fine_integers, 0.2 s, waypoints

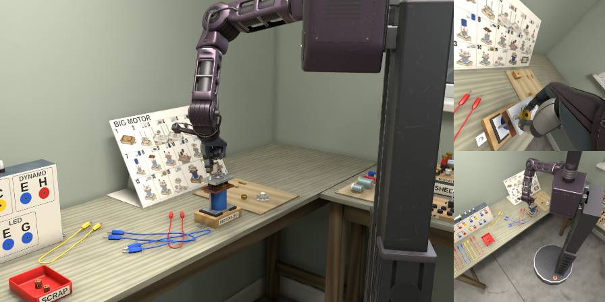R 382 -246 171, -1 0 -100, -9 -100 0, 8, tips 13 25 104, 13 52 105, 6 38 53, -8 36 47, -18 35 43. Base. Camera 84 1118 599, 17 -95 -26, -98 -18 0
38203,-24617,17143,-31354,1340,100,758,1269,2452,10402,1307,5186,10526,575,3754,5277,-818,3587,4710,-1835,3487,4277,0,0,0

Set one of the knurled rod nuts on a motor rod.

38131,-24754,15826,-31354,1348,99,0,1423,3659,10048,1528,4035,10155,573,3758,5273,-830,3514,4778,-1769,3357,4393,-21,-42,-1
